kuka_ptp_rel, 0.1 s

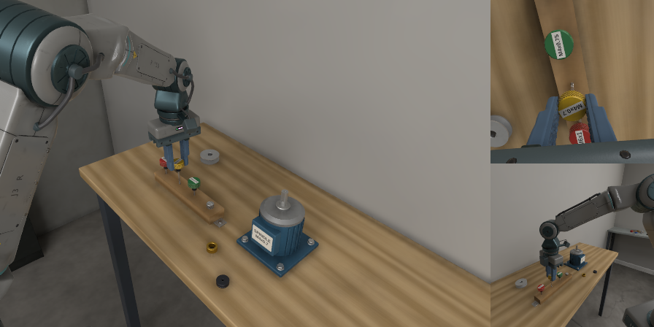R joints 54 26 27 95 -13 60 -52, 494 -288 951, 3 -1 -100, -48 87 -2, 28. Torso joints 429. Base. Camera -243 -315 1437, 82 -16 -55, -15 -99 5

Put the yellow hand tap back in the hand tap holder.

PTP_REL {A1 0.59, A2 0.19, A3 0.93, A4 0.04, A5 -0.71, A6 -0.02, A7 -4.40}
GRIP(0.0)
